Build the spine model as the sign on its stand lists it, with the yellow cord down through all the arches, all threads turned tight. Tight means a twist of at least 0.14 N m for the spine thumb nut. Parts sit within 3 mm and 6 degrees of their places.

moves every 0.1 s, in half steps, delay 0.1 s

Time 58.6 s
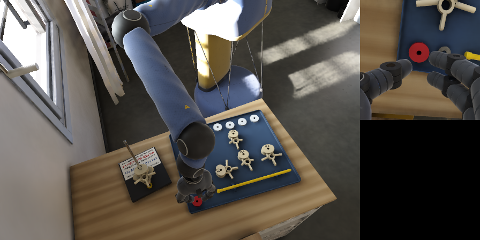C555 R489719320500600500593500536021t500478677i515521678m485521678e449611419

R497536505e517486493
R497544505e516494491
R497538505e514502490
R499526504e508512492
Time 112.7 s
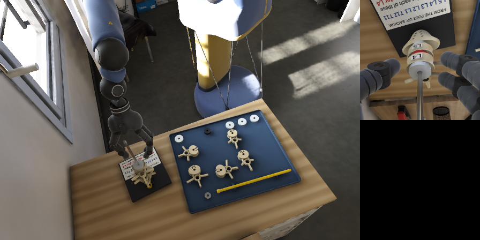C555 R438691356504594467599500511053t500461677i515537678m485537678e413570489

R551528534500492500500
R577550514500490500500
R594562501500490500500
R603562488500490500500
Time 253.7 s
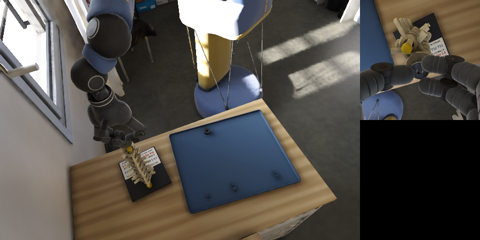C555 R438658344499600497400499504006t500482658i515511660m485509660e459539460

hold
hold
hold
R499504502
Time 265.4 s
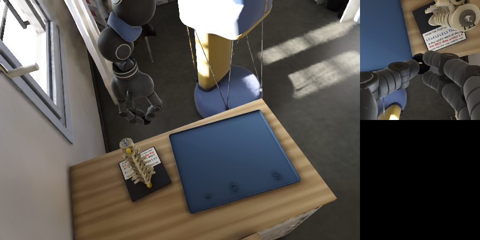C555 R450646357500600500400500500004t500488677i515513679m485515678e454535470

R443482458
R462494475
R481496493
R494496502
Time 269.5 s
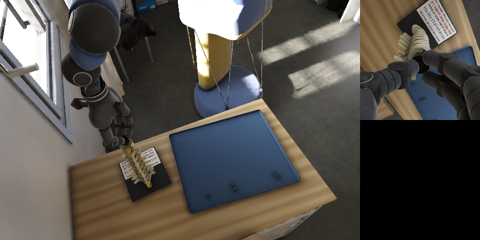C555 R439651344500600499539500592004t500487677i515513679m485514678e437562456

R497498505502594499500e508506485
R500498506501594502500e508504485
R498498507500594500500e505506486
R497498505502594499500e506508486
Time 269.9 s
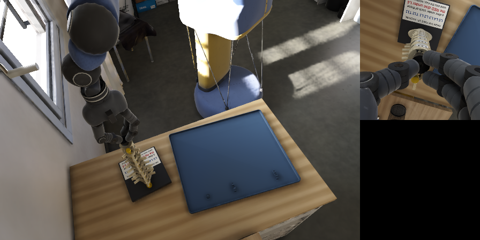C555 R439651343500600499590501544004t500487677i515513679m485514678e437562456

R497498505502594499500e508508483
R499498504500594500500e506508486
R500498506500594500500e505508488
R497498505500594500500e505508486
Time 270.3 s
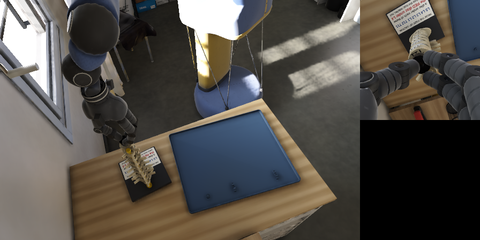C555 R438651344500600499597500474004t500488677i515514679m485515678e438562456

R497498505499594498500e505506486
R499498504499594498500e503508487
R499498504500594500500e506508484
R499498504502594499500e506506486
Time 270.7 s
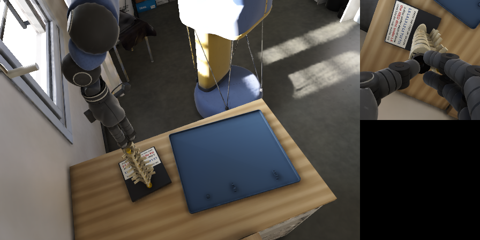C555 R439651344500600500555500417004t500488677i515514679m485515678e437562456

R499498502500594500500e505508486
R497498503500594500500e505508488
R497498503500594500500e505508488
R497498503500594500500t500512494i500488495m500490496e503508489
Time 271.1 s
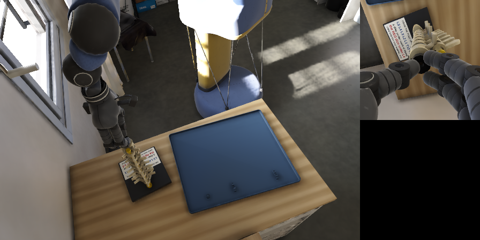C555 R439651344500600500487500401004t500488677i515514679m485515678e438562455

R497498505500594500500t500506496i500493496m500494497e503508489
R497498505500584500500t500498499i500500498m500499499e503508489
R497498505500550500500t500494500i500503499m500502500
Rt500493501i500504500
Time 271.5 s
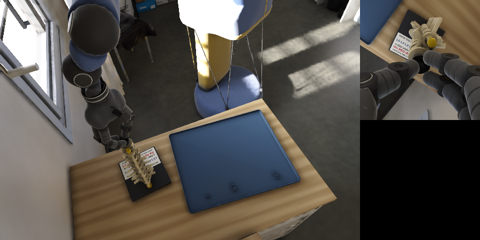C555 R438652344500600500430500429004t500487676i515514678m485514677e437562455

Rt500493501
hold
Rt500499500
Rt500501500
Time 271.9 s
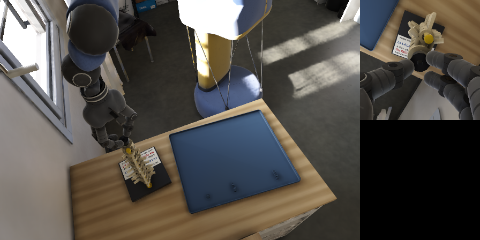C555 R438652344500600500428500431015t500480677i515517678m485517678e437562455

R501496502
R502496501t500501500
Rt500501500
hold
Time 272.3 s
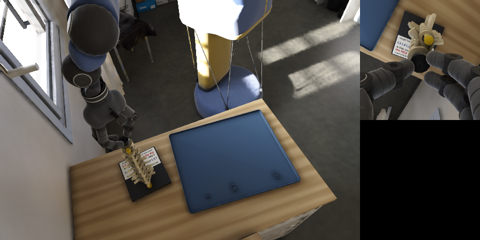C555 R439652344500600500428500430013t500481677i515517678m485517678e438562455

hold
R501496504500460500500e524480496
R501496502500418500500
R501492504498404501500e532468495
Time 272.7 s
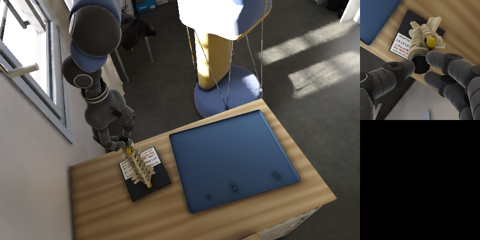C555 R439651343500600500452500412013t500481677i515517678m485517678e442557456

R499494504498400501500e531470498
R499494504498398501500
R501496502500396500500
R501496502500394500500
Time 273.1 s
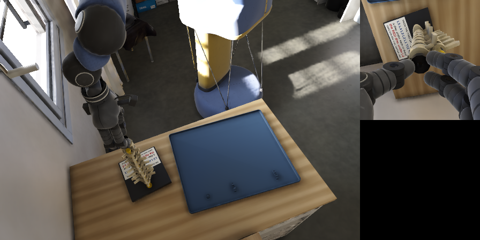C555 R438651343500600500528500404013t500482677i515518678m485517678e449549457

R501496504498394501500e538472496
R499496504498396501500
R501494504498396501500i500499500
R501496502498394501500
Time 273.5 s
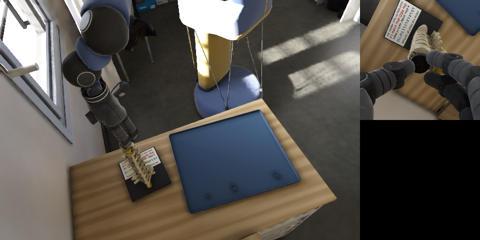C555 R439651344500600500589500454013t500482677i515517678m485517678e457542458

R501496502498394501500
R501498504500394500500e546478487
R499498504500396500500
R499496504498396501500
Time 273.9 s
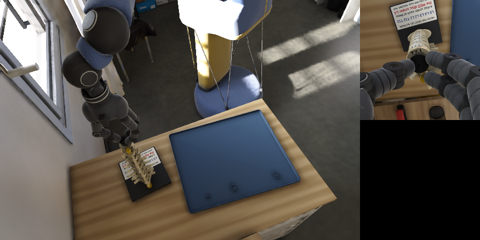C555 R439651343500600501595500533013t500482677i515517678m485517678e468535457

R499496502498394501500
R501496502498394501500
R501496502498396501500
R499496504498396501500
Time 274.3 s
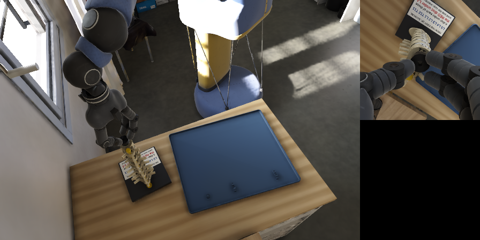C555 R439651343500600500541500591013t500482677i515517678m485517678e478531456

R499496504498394501500
R501498504500394500500
R501496502500396500500
R499496502499396498500
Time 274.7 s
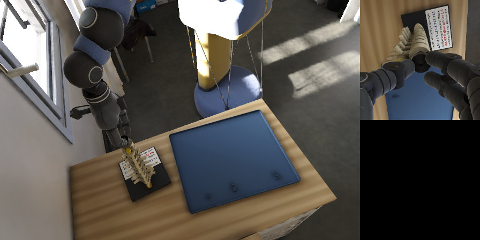C555 R439651343499600500463499593013t500482677i515517678m485517678e488528453

R499498504499396498500
R499498504498394501500
R501496504498394501500
R501496502500398500500
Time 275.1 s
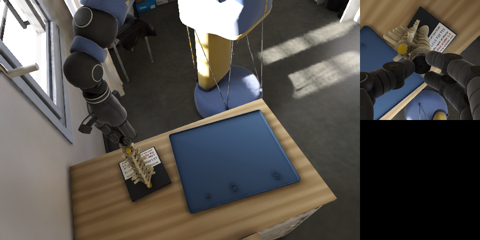C555 R439651344499600500407499536013t500482677i515517678m485517678e497529449

R499498502500402500500
R499498502499426498500e502518477
R499496502499466498500
hold
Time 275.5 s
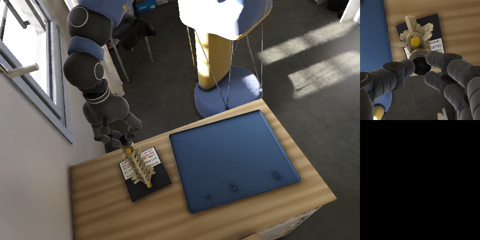C555 R439651343500600500401500484013t500482677i515517678m485517678e501530446

hold
hold
R500500506
R498502509t500504500i500495500m500496500e484508496
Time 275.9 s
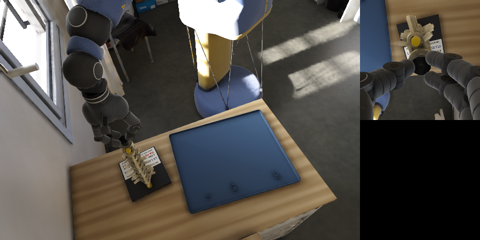C555 R439651344500600500401500484013t500482677i515517678m485517678e501530446

R498500507t500505500i500494500m500495500e482508497
Rt500505500i500499500
Rt500506499m500500499
Rt500507499m500500499
Rt500507499
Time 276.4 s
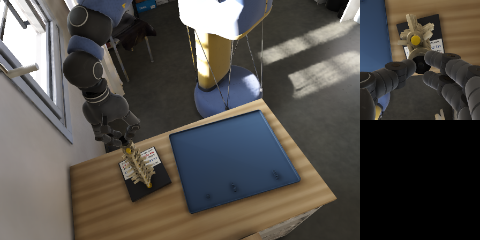C555 R439651344500600500401500484009t500484678i515516679m485516678e499530447

R497500505t500507499
Rt500505497i500496498m500497499
Rt500510495i500492497m500493498
Rt500514493i500488495m500489496
R499502504500508500500t500513494
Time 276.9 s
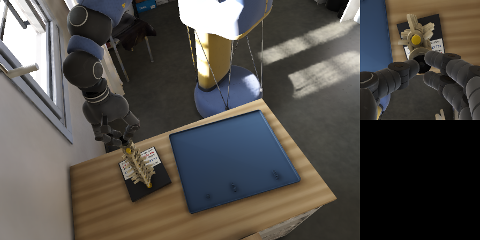C555 R438651344500600500401500484004t500488676i515515678m485515678e499530447

R499500504500544500500
R499500504500584500500
R497500505500602500500
R497500505500606500500
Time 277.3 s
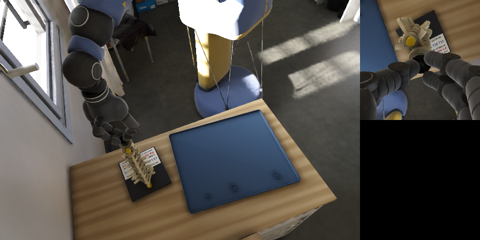C555 R438651344501600500404501526004t500488676i515515678m485514678e493528451

R499500504501606502500
R499500504502606501500
R499500504502606499500
R499500504500608500500
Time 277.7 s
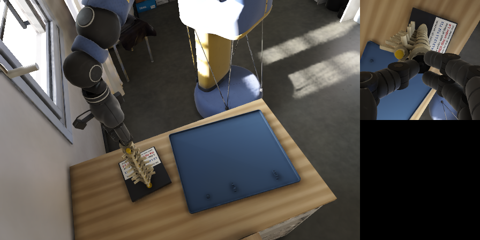C555 R438651344500600500452500587004t500488676i515514678m485514678e484529455

R500500506500608500500
R500498506502606499500
R500498506502606499500
R500498506502606499500
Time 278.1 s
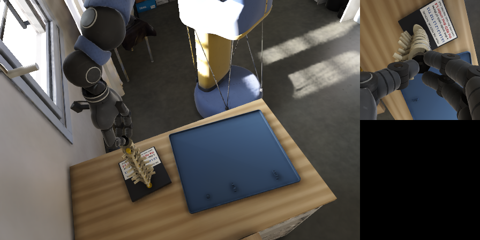C555 R438652344500600499530501596004t500487676i515514678m485514678e474531458

R500498506502606499500
R500498506501606498500
R500498506501606498500
R500498506501606498500
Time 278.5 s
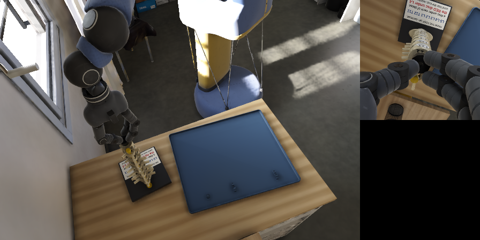C555 R438652343500600499589501545004t500488676i515514678m485514678e463537459

R502498506502606499500
R502498506503606497500e466542476
R502498506501606498500
R502498506501606498500
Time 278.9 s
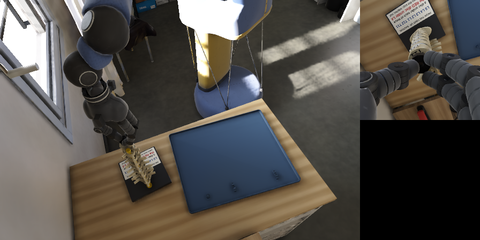C555 R438652343500600499595500468004t500488676i515515678m485514678e454543459

R502498506501608498500
R501498504501608498500
R503498503501606498500t500508496i500492497m500493497e471546479
R503498503499598498500t500500499i500498499m500499499
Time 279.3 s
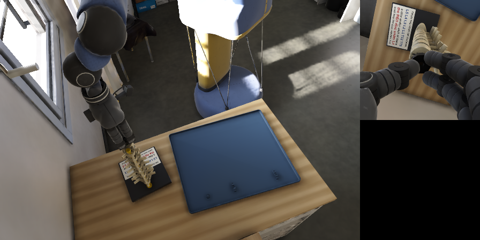C555 R438652344500600500542500409004t500488676i515515678m485514678e445552457

R501496504500560500500t500494501i500502500m500502500
R501496504502522499500t500493501m500503500
Rt500493501i500503500
R501498502t500497500
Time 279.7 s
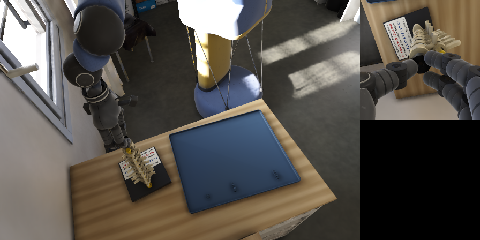C555 R439652344500600500506500400011t500483677i515516678m485516678e444555456

R499498502498492499500i500501500e506502490
R499496502498456501500t500501500e523482494
R499494502500418500500
R501492502500402500500
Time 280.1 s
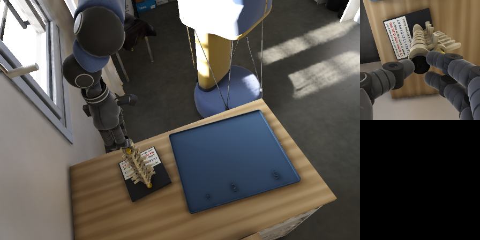C555 R438652343500600500529500404013t500481676i515517678m485517678e448550457

R501494502498396501500e540470495
R499494504498394501500
R499494504498394501500
R499496504498394501500
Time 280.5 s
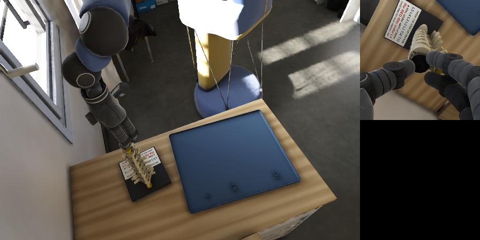C555 R438651343500600500589500454013t500482677i515517678m485517678e457542458

R499496504498396501500
R501496504498396501500
R501496502498394501500e548480487
R499498502500394500500
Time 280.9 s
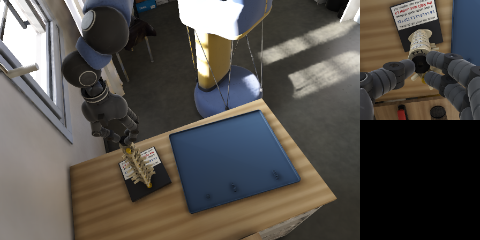C555 R438651344500600500595500532013t500482677i515517678m485517678e467535458

R499496504498396501500
R499498504498396501500
R499496504498394501500
R501496504498394501500
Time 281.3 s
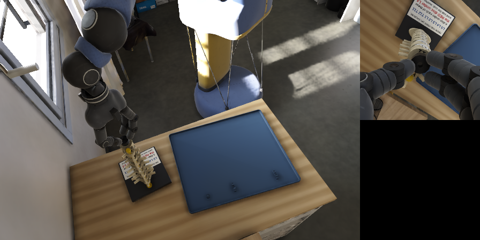C555 R438651344500600500542500591013t500482677i515517678m485517678e478531456

R501496504498396501500
R499498504500396500500
R499496502500394500500
R499496502498394501500
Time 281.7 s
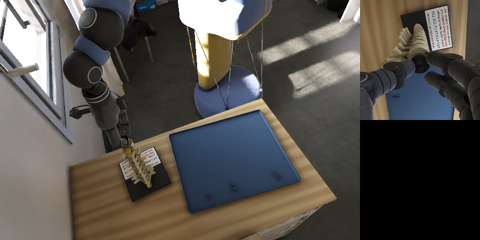C555 R438651344500600501463499593013t500482677i515517678m485517678e488529453

R499498504498396499500
R499496504499396498500
R499496502500396500500
R501498502500394500500
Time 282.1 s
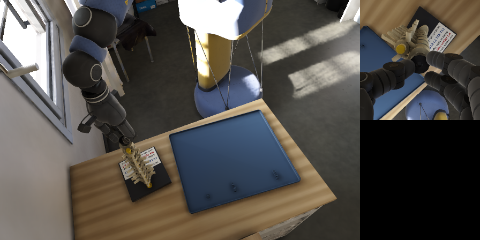C555 R438651344500600500407500537013t500482677i515517678m485517678e496529449

R501498504500394500500
R499498504500396500500e518522468
R497498503499396498500e518528462
R497498503499402498500e531540446
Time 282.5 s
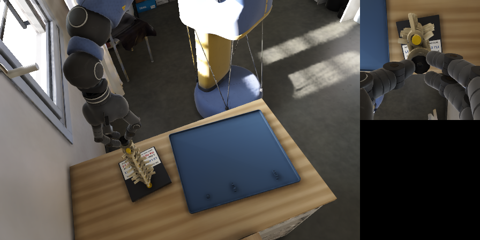C555 R438651344499600500409500458013t500482677i515517678m485517678e504532443

R499498504500408500500
R501498504500432500500e516534460
R499496504499470498500
hold
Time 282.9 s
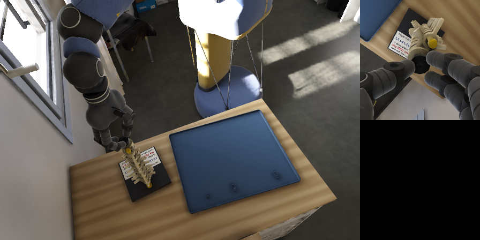C555 R438651344499600500448500415013t500482677i515517678m485517678e511537436

hold
R501498502500500500500t500499500
hold
hold
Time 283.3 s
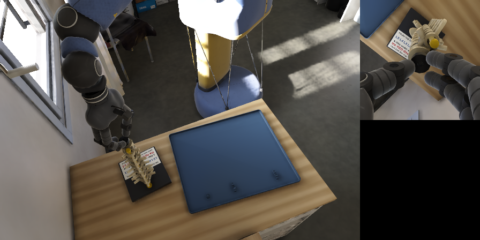C555 R438651344500600500448500414013t500482676i515517678m485517678e511537436

R499500504
R499502504t500504500i500496500m500496500
Ri500495500
Rt500504500i500495500m500496500
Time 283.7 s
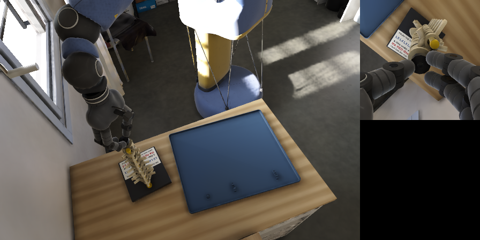C555 R438652344500600500448500415011t500483676i515516678m485516678e511537436

Rt500505500i500500499m500495500
Rt500506500i500501499m500495500
Rm500499500
Rt500507499
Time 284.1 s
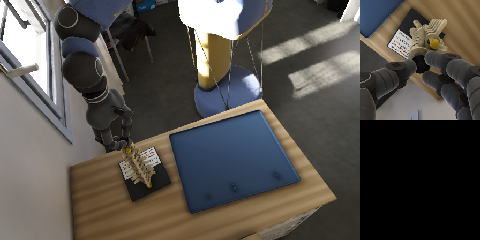C555 R438651344500600500448500414008t500485678i515516678m485514679e511537436

Rt500505498i500499500m500495499
Rt500510496i500494499m500491497
Rt500515493i500491497m500487495
R499504502498508501500t500514493i500490496m500487494
R499504502498546501500t500513494
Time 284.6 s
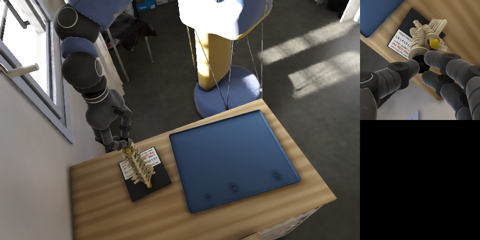C555 R438651344500600500446500416004t500488676i515515678m485513679e510537436

R501502502500588500500
R499502502500608500500
R499502502498610501500
R501502502498610501500
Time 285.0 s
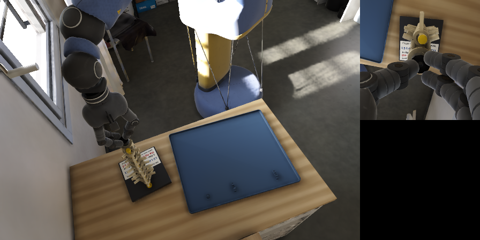C555 R438651344500600501404500473004t500487676i515514678m485513679e504532443

R501502502498610501500
R499502502500610500500
R499500502500612500500
R499500502501612502500
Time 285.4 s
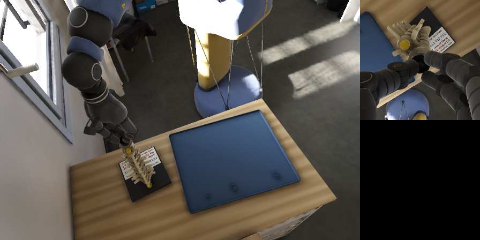C555 R438651344501600500415501553004t500487676i515514678m485513679e495529449

R499500502499610502500
R499500502499610502500
R499500502500610500500
R499500502500610500500
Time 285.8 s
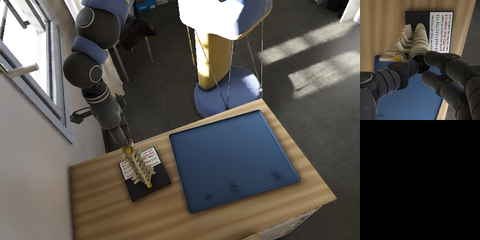C555 R438652344500600500482500598004t500487676i515514678m485513679e485529454

R499500502500612500500
R499500502500612500500
R499500502502610499500
R499498504502610499500
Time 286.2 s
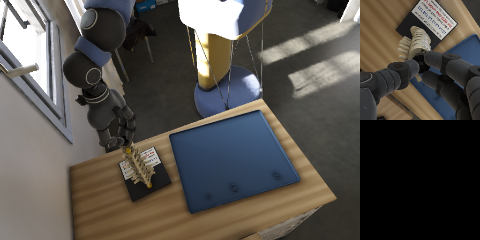C555 R438652343500600500561500579004t500487676i515515678m485513679e475531457

R499498504500610500500
R499498504499610498500e452532492
R499498504499612498500
R499498504500612500500
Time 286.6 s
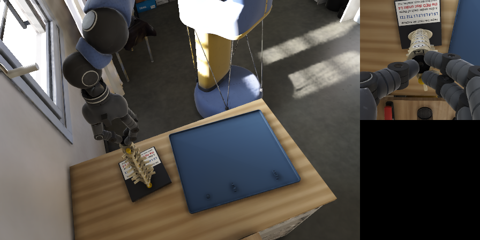C555 R438652343500600499600500508004t500488676i515515678m485513679e465536458

R501498504501610498500
R501498504501608498500
R501498504499608498500
R501498504500608500500t500509496i500494497m500491496e460546482
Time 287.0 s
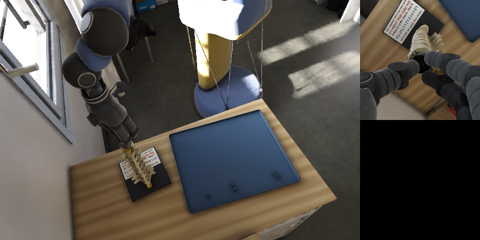C555 R438652344500600500573500431004t500488676i515515678m485513679e454544458

R501498502501602498500t500500499i500498499m500498498
R501498502499562498500t500494500i500502500m500503499
R501498502500520500500m500504500
Rt500494501i500503501
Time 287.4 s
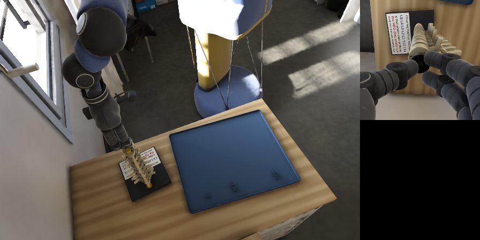C555 R438652343500600500532500405008t500485675i515516678m485515678e449549457

R501496504500500500500t500494501m500502500
R499496504500492500500t500495502
R499496504500454500500
R501494504498416501500t500501500e534476495
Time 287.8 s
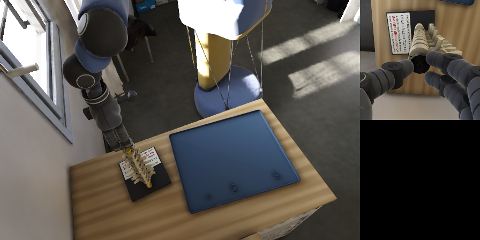C555 R438652343500600501546501411016t500479677i515517678m485517678e451547457

R501494504498398501500
R500494506500394500500
R499494504500394500500
R499496502498394501500t500501500
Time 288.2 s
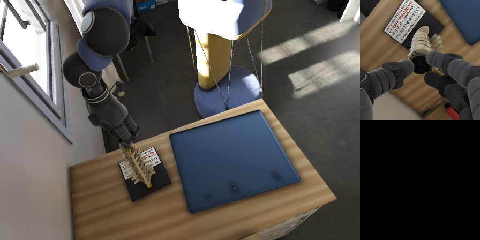C555 R438652344500600501596500471014t500481677i515517678m485517678e461539458

R501496504498394501500e543478490
R501496504498396501500
R501496504498396501500
R499498504500394500500
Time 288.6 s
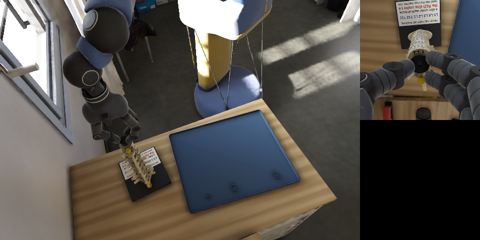C555 R438652344500600500587500549013t500481677i515517678m485517678e470533458

R499496502500394500500
R499496502498396501500
R499496504498396501500
R499496504498394501500
